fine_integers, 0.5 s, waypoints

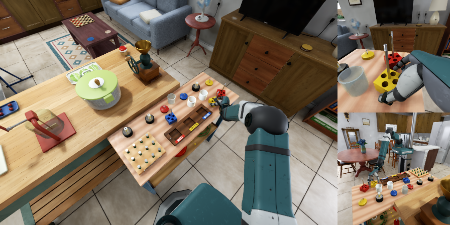R 610 478 31, 6 69 -72, 100 -7 2, 48, tips 15 4 125, 15 90 125, 6 43 74. Base. Head 50 57. Camera -15 227 805, 35 42 -84, 77 -64 0
60969,47767,3119,-18424,-17350,-7571,4786,1488,363,12459,1505,8990,12522,634,4307,7376,0,0,0,8720,9954

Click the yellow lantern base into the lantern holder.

60852,47878,3104,-18431,-17349,-7576,3604,1489,952,12459,1508,7847,12523,635,4309,7389,-3,0,6,8713,9953
